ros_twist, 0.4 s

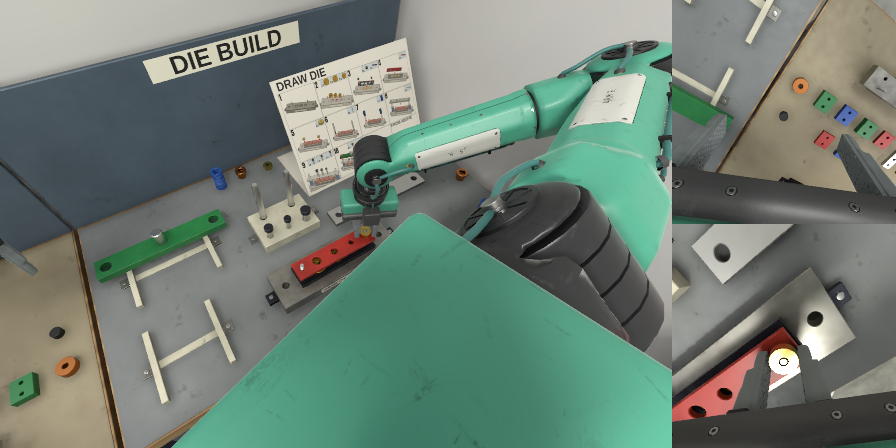R 358 -421 78, 0 0 -100, -66 -75 0, 27. L 600 140 253, 0 0 -100, -15 99 0, 110. Base. Head -47 53. Camera 106 -56 685, 41 -44 -80, -73 -69 0

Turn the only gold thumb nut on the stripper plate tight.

right_twist: {linear: {x: 0.001, y: -0.001, z: 0.000}, angular: {x: 0.00, y: 0.00, z: 0.60}}
right_gripper: {position: 0.000}
left_twist: {linear: {x: 0.000, y: 0.000, z: 0.000}, angular: {x: 0.00, y: 0.00, z: 0.00}}
left_gripper: {position: 0.110}
cmd_vel: {linear: {x: 0.000, y: 0.000}, angular: {z: 0.000}}
head: {pan: 0.00, tilt: 0.00}
